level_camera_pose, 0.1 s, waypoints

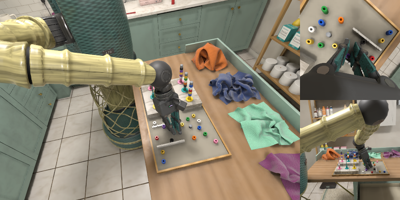R 35 526 314, 18 94 -30, -86 1 -51, 14. Camera 1383, -8 75 66, 99 11 0
R509632328518594470414501449014

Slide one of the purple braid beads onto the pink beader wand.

R509622328518594470414501449000
